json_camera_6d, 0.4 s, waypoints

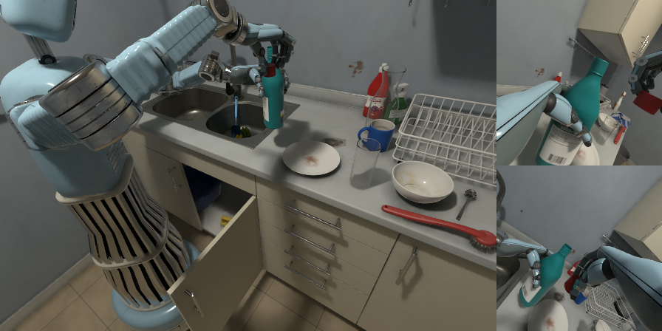R 58 -272 699, 20 68 71, 68 -61 40, 32, tips 16 65 127, 25 114 127, 6 112 127, -11 108 122, -27 110 106. L 83 -250 840, 38 83 -40, -92 34 -17, 67, tips 15 -44 128, 24 -126 128, 6 -128 128, -12 -130 123, -28 -129 107. Camera 1450, -8 -77 -63
{"right": {"position": [0.058, -0.272, 0.699], "rotation": [-0.704, -0.403, 0.584, 0.683, -0.611, 0.401], "gripper": 0.032, "thumb": [0.016, 0.065, 0.127], "index": [0.025, 0.114, 0.127], "middle": [0.006, 0.112, 0.127], "ring": [-0.011, 0.108, 0.122], "little": [-0.027, 0.110, 0.106]}, "left": {"position": [0.083, -0.250, 0.840], "rotation": [0.000, -0.434, -0.901, -0.925, 0.343, -0.166], "gripper": 0.067, "thumb": [0.015, -0.044, 0.128], "index": [0.024, -0.126, 0.128], "middle": [0.006, -0.128, 0.128], "ring": [-0.012, -0.130, 0.123], "little": [-0.028, -0.129, 0.107]}}

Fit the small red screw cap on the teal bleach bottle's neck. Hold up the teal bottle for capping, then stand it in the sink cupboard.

{"right": {"position": [0.010, -0.262, 0.668], "rotation": [-0.759, -0.367, 0.538, 0.626, -0.640, 0.446], "gripper": 0.029, "thumb": [0.016, 0.066, 0.127], "index": [0.025, 0.112, 0.127], "middle": [0.006, 0.112, 0.127], "ring": [-0.011, 0.108, 0.122], "little": [-0.027, 0.111, 0.106]}, "left": {"position": [0.027, -0.174, 0.822], "rotation": [-0.069, -0.423, -0.903, -0.970, 0.241, -0.039], "gripper": 0.052, "thumb": [0.016, -0.056, 0.129], "index": [0.024, -0.113, 0.127], "middle": [0.006, -0.120, 0.127], "ring": [-0.011, -0.127, 0.122], "little": [-0.027, -0.127, 0.107]}}
